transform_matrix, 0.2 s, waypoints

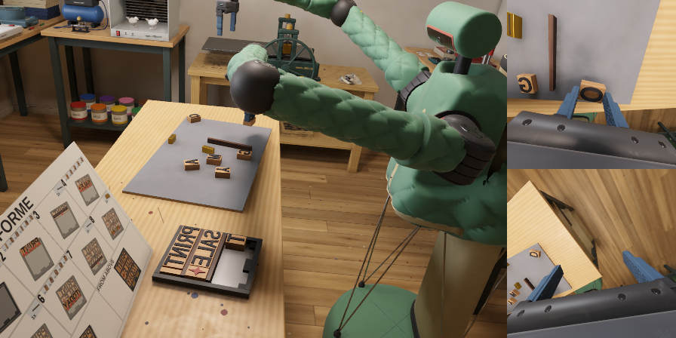R 856 -500 300, 0 0 -100, -22 -98 0, 110. L 669 -116 97, 0 -1 -100, -16 -99 1, 44. Base. Camera 457 1271 652, 11 -87 -48, -98 -17 8
right matrix: 0.975 -0.222 -0.002 0.856 -0.222 -0.975 0.001 -0.500 -0.003 -0.001 -1.000 0.300; gripper: 0.110
left matrix: 0.987 -0.159 0.003 0.669 -0.159 -0.987 -0.006 -0.116 0.004 0.005 -1.000 0.097; gripper: 0.044
base: 0.000 0.000 0.000

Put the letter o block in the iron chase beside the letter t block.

right matrix: 0.975 -0.222 -0.003 0.856 -0.222 -0.975 0.002 -0.500 -0.003 -0.001 -1.000 0.300
left matrix: 0.958 -0.286 -0.004 0.660 -0.286 -0.958 0.001 -0.050 -0.004 0.000 -1.000 0.098; gripper: 0.038
base: 0.000 0.000 -0.001
